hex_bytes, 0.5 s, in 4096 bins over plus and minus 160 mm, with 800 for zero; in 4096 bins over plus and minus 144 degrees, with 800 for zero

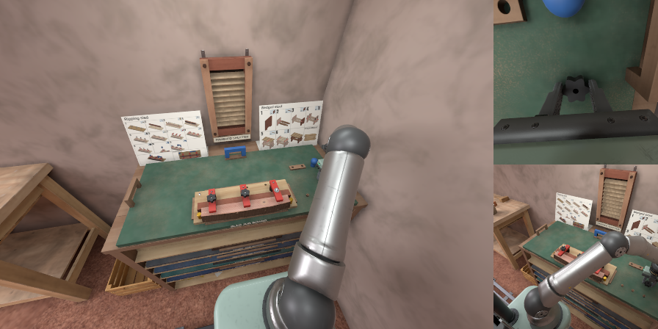R 420 675 611, 0 100 0, 98 0 18, 40. Base. Camera 718, 0 69 72, 100 0 0

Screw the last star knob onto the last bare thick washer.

7FE7E64EC7FF8017F9BAB800800800
